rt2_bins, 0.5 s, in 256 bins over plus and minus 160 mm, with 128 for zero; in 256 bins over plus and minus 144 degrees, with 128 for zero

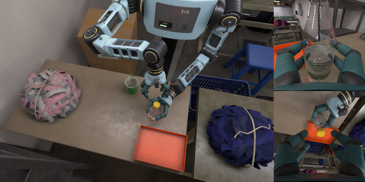R 474 -24 278, 23 12 -97, -32 95 4, 52, tips 19 -34 131, 19 35 131, -19 34 131, -19 -33 131. L 513 -13 105, 87 -49 0, -49 -87 0, 47, tips 19 31 130, 19 -32 131, -19 -32 131, -19 32 131. Camera 786 -20 914, -43 -12 -90, -23 97 -2

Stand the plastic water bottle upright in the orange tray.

0 119 123 135 130 125 128 136 128 128 128 128 128 128 128 128 128 128 128 128 128 128 128 128 128 128 181 128 128 128 128 128 128 128 128 128 128 128 128
